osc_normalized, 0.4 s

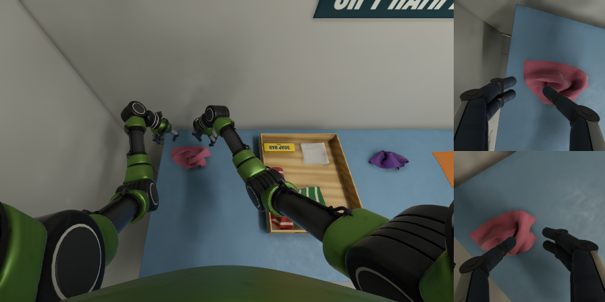R 610 106 135, 0 0 -100, -32 -95 0, 41, tips 0 -30 146, 12 29 147, -12 29 147. L 615 293 135, 5 0 -100, 14 -99 0, 41, tips 0 30 146, 12 -29 147, -12 -29 147. Base. Head 0 60. Camera 101 1 929, 49 0 -87, 0 -100 0

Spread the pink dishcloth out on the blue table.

[-0.002, 0.002, -0.070, 0.000, 0.000, 0.000, 0.35, 0.000, 0.000, 0.000, 0.000, 0.000, 0.000, 0.000, 0.000, 0.000, 0.002, 0.001, -0.074, 0.000, 0.000, 0.000, 0.34, 0.000, 0.000, 0.000, 0.000, 0.000, 0.000, 0.000, 0.000, 0.000, 0.000, 0.000, 0.000, 0.000, 0.000]
